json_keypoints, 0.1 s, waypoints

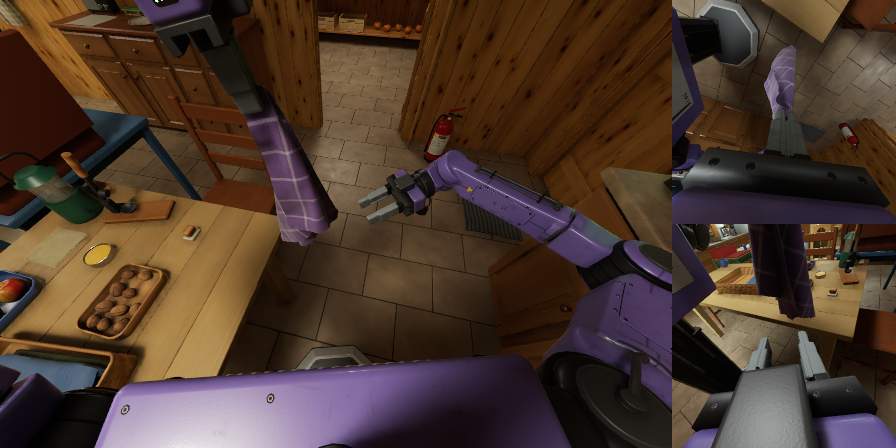R 447 -102 261, -26 91 -31, 96 27 0, 40. L 410 84 545, 10 -18 -98, 99 1 10, 2. Base. Camera 122 -5 686, 57 -4 -82, -6 -100 0
{"right": {"points": [477.6, -211.7, 298.5, 417.6, -110.1, 261.4, 475.4, -93.7, 261.3]}, "left": {"points": [398.1, 105.6, 662.5, 421.0, 84.2, 546.1, 399.2, 83.9, 543.9]}, "base": [0.0, 0.0, 0.000]}

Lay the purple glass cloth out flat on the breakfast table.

{"right": {"points": [530.2, -170.2, 330.3, 450.4, -83.2, 293.4, 503.4, -55.3, 293.2]}, "left": {"points": [397.8, 105.2, 662.6, 420.0, 84.6, 546.1, 400.2, 84.4, 544.1]}, "base": [-0.1, 0.0, 0.000]}
